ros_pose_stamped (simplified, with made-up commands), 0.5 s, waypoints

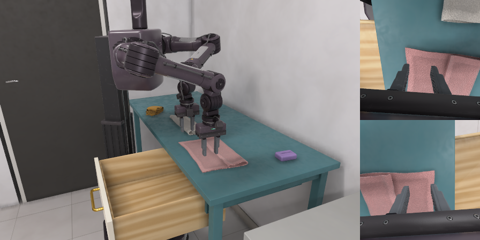R 420 -297 902, 0 0 -100, -86 -50 0, 40. L 285 -71 902, 0 1 -100, 86 51 0, 40. Base. Camera 505 -1233 1383, -20 92 -35, 98 21 -3
right_pose: {position: {x: 0.4198, y: -0.2966, z: 0.9022}, orientation: {x: 0.867, y: -0.498, z: 0.000, w: 0.001}}
right_gripper: {position: 0.0398}
left_pose: {position: {x: 0.2852, y: -0.0709, z: 0.9017}, orientation: {x: -0.497, y: -0.868, z: -0.002, w: 0.002}}
left_gripper: {position: 0.0398}
base: {forward: 0.0000, left: 0.0000, turn_left: 0.000}

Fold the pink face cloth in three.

right_pose: {position: {x: 0.3929, y: -0.3075, z: 0.8360}, orientation: {x: 0.861, y: -0.509, z: 0.003, w: 0.001}}
left_pose: {position: {x: 0.2594, y: -0.0799, z: 0.8355}, orientation: {x: -0.507, y: -0.862, z: -0.003, w: 0.000}}
base: {forward: -0.0002, left: 0.0000, turn_left: 0.000}
